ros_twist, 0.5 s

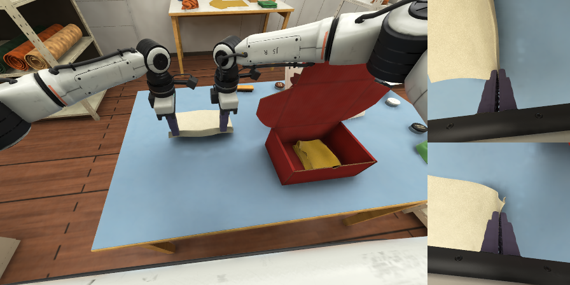R 543 -82 68, 1 0 -100, -100 -4 -1, 3. L 540 93 69, 1 0 -100, -100 -4 -1, 3. Base. Head -6 52. Camera 145 -7 487, 62 -6 -78, -10 -100 0

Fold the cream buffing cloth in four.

right_twist: {linear: {x: -0.103, y: 0.032, z: 0.054}, angular: {x: 0.00, y: 0.00, z: 0.00}}
right_gripper: {position: 0.005}
left_twist: {linear: {x: -0.103, y: 0.032, z: 0.053}, angular: {x: 0.00, y: 0.00, z: 0.00}}
left_gripper: {position: 0.005}
cmd_vel: {linear: {x: 0.000, y: 0.000}, angular: {z: 0.000}}
head: {pan: 0.00, tilt: 0.00}
